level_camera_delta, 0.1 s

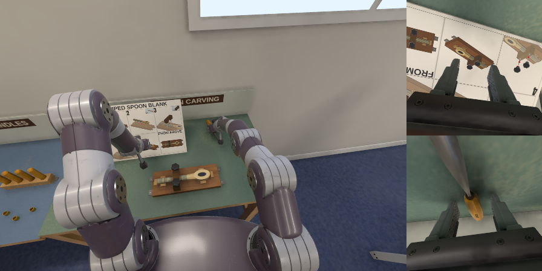R 59 753 684, -22 79 57, -93 0 -36, 56. L -304 652 476, -15 79 59, -97 0 -26, 50. Base. Head 0 50. Camera 773, 0 77 64, 100 0 0

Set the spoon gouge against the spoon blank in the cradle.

R500500500500500500460 L504498498500504502503 B500500500 E499500
